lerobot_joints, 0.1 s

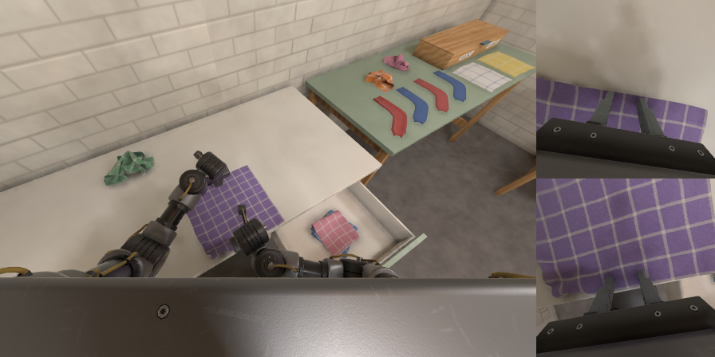R joints 15 0 -79 100 46 -92 4, 327 77 816, 27 16 -95, 51 -86 0, 41. L joints 20 11 -26 87 -11 -87 66, 566 222 816, 33 19 -93, 51 -86 0, 41. Torso joints 845. Base. Head 0 57. Camera 118 -1 1527, 54 0 -84, 0 -100 0
{"right_j1.pos": 15.1, "right_j2.pos": -0.3, "right_j3.pos": -79.4, "right_j4.pos": 99.8, "right_j5.pos": 45.8, "right_j6.pos": -91.6, "right_j7.pos": 4.3, "right_grip.pos": 37, "left_j1.pos": 19.8, "left_j2.pos": 11.3, "left_j3.pos": -26.5, "left_j4.pos": 87.2, "left_j5.pos": -11.2, "left_j6.pos": -87.4, "left_j7.pos": 66.1, "left_grip.pos": 38, "t1.pos": 844.8, "forward.pos": 0.0, "left.pos": 0.0, "turn_left.pos": 0.0, "pan.pos": 0.1, "tilt.pos": 57.2}

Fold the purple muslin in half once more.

{"right_j1.pos": 14.6, "right_j2.pos": -0.5, "right_j3.pos": -78.8, "right_j4.pos": 99.2, "right_j5.pos": 45.6, "right_j6.pos": -91.1, "right_j7.pos": 3.8, "right_grip.pos": 37, "left_j1.pos": 20.0, "left_j2.pos": 11.2, "left_j3.pos": -26.3, "left_j4.pos": 86.2, "left_j5.pos": -11.3, "left_j6.pos": -86.9, "left_j7.pos": 65.9, "left_grip.pos": 38, "t1.pos": 844.0, "forward.pos": 0.0, "left.pos": 0.0, "turn_left.pos": 0.0, "pan.pos": 0.1, "tilt.pos": 57.2}
